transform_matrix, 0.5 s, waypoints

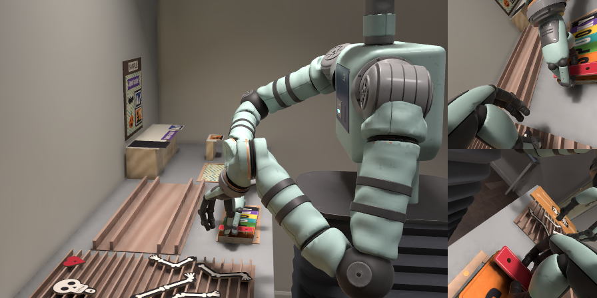R 317 -3 23, 1 1 -100, 7 100 1, 14, tips 13 20 91, 14 55 92, 5 37 57. L 349 120 85, 0 0 -100, -79 62 0, 32, tips 13 -17 104, 20 -62 105, 6 -62 105. Base. Camera 260 1084 505, 8 -97 -25, -100 -9 2
right matrix: -0.998 0.066 0.006 0.317 0.067 0.998 0.006 -0.003 -0.006 0.007 -1.000 0.023; gripper: 0.014; thumb: 0.013 0.020 0.091; index: 0.014 0.055 0.092; middle: 0.005 0.037 0.057
left matrix: -0.619 -0.785 0.004 0.349 -0.785 0.619 0.000 0.120 -0.002 -0.003 -1.000 0.085; gripper: 0.032; thumb: 0.013 -0.017 0.104; index: 0.020 -0.062 0.105; middle: 0.006 -0.062 0.105
base: 0.000 0.000 0.000

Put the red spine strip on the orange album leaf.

right matrix: -0.998 0.067 0.005 0.317 0.067 0.998 0.006 -0.003 -0.005 0.006 -1.000 0.015; gripper: 0.010; thumb: 0.013 0.021 0.090; index: 0.015 0.052 0.091; middle: 0.006 0.037 0.057
left matrix: -0.619 -0.785 0.004 0.349 -0.785 0.619 -0.001 0.120 -0.002 -0.003 -1.000 0.085; thumb: 0.013 -0.017 0.105; middle: 0.005 -0.062 0.105
